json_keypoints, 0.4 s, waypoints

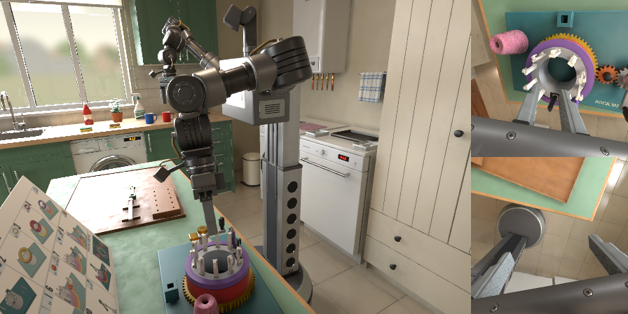R 371 -226 348, 0 0 -100, 50 -87 0, 110. L 472 639 162, -2 30 -95, -25 -93 -29, 28. Base. Camera 617 1132 482, -37 -88 -31, -92 40 -4
{"right": {"points": [370.9, -225.9, 467.6, 338.6, -169.7, 347.6, 403.7, -282.2, 347.7]}, "left": {"points": [474.7, 602.7, 276.3, 465.9, 616.6, 155.0, 477.9, 661.1, 168.8]}, "base": [0.0, 0.0, 0.000]}

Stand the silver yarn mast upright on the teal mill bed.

{"right": {"points": [370.7, -228.8, 467.6, 338.3, -172.4, 347.6, 403.5, -284.9, 347.5]}, "left": {"points": [476.9, 599.9, 277.4, 468.0, 613.9, 156.1, 480.0, 658.5, 170.0]}, "base": [0.1, 0.0, -0.164]}
